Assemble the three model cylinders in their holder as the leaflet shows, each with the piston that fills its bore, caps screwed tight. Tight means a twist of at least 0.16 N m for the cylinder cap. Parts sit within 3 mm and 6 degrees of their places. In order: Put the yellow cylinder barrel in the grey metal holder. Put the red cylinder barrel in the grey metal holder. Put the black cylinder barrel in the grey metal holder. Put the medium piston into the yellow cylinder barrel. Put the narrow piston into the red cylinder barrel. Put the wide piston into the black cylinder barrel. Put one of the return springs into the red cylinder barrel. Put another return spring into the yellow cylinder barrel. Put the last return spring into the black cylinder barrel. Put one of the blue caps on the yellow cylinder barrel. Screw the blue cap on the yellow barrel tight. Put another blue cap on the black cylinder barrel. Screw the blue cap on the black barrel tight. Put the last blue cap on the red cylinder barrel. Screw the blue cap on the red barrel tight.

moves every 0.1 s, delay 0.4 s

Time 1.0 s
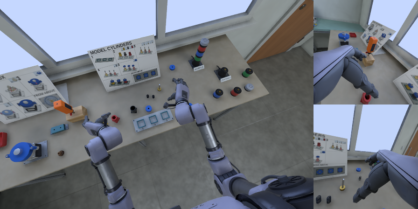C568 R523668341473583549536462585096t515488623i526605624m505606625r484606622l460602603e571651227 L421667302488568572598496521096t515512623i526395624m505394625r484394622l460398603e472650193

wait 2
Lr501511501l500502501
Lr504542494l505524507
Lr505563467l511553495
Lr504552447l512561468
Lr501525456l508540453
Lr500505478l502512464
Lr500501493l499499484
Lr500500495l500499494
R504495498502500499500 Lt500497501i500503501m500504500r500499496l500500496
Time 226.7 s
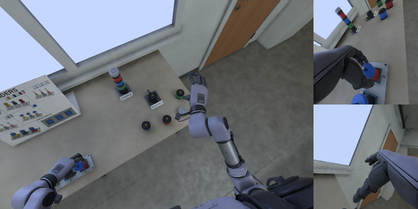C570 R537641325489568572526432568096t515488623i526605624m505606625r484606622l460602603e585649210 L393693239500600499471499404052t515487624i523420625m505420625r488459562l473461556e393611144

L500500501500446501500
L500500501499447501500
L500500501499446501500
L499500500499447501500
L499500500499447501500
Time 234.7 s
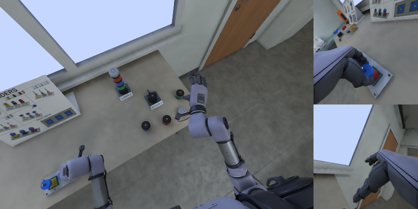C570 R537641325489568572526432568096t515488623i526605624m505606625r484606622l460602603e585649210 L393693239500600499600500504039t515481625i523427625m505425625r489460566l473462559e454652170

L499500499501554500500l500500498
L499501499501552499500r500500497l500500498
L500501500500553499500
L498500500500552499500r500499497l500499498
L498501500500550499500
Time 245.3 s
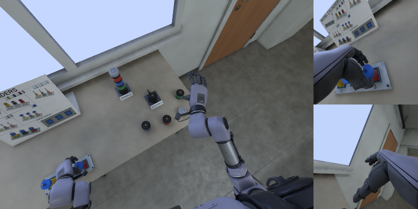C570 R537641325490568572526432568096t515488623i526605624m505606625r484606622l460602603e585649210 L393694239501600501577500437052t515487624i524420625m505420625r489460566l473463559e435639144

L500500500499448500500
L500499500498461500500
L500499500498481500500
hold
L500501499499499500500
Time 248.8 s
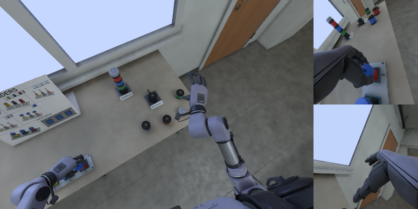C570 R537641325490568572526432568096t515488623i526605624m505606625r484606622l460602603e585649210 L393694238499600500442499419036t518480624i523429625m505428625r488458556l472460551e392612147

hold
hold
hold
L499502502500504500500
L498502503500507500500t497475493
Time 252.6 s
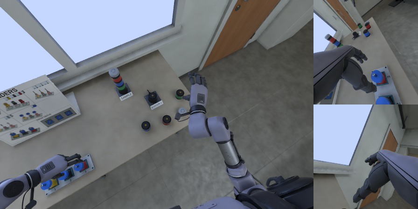C570 R537641325490568572526432568096t515488623i526605624m505606625r484606622l460602603e585649210 L393677239500600500426500433080t515501625i525406626m505405626r489460566l473462559e368566173

R500486500e500486500 L500486500e500486500
R500478500e500480500 L500478500e499474506
R500473500e501477502 L500473500e498464515
R500473500e501477503 L500472499e498464515
R500475500e500477501 L500474499e499471507
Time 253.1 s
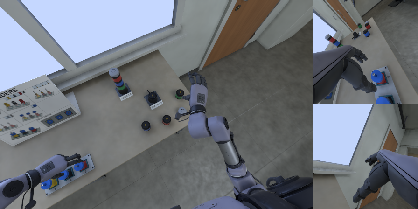C570 R537640325489568572526432568096t515488623i526605624m505606625r484606622l460602603e585648210 L393676239500600500426500433080t515501625i525406626m505405626r489460566l473462559e368566173

R500477500e500478500 L500475499e500477501
R500479500e499477498 L500478499e501485490
R500486500e498480496 L500485499e503498480
Le502503485
hold
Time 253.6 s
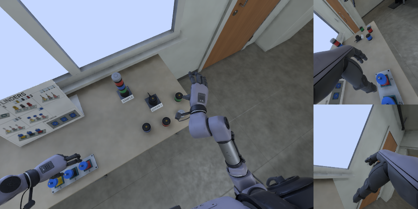C569 R536635327488568572524432569096t515488623i526605624m505606625r484606622l460602603e588644214 L394671237501600500428500431080t515501625i525406626m505405626r489460566l473462559e371557175

hold
L500499501
R500499500 Le500499500
hold
hold
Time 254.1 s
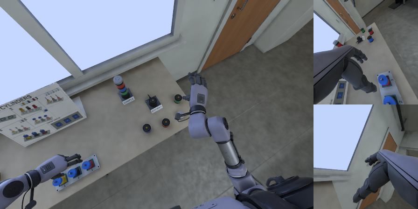C569 R539639328488568572524432569096t515488623i526605624m505606625r484606622l460602603e590647214 L397675238500600500427500431080t515501625i525406626m505405626r489460566l473462559e374564172

hold
hold
hold
hold
hold
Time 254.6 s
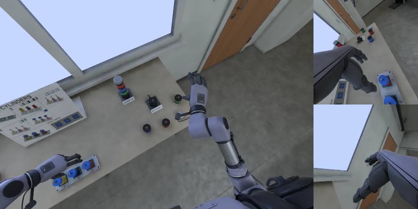C569 R539639328488568572524432569096t515488623i526605624m505606625r484606622l460602603e590647214 L397675238500600500427500431080t515501625i525406626m505405626r489460566l473462559e374564172

hold
hold
hold
hold
hold
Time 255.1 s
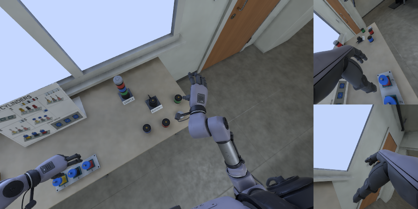C569 R539639328488568572524432569096t515488623i526605624m505606625r484606622l460602603e590647214 L397675238500600500427500431080t515501625i525406626m505405626r489460566l473462559e374564172

hold
hold
hold
hold
hold
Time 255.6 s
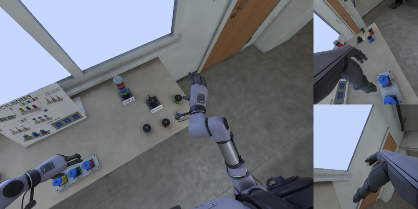C569 R539639328488568572524432569096t515488623i526605624m505606625r484606622l460602603e590647214 L397675238500600500427500431080t515501625i525406626m505405626r489460566l473462559e374564172

done
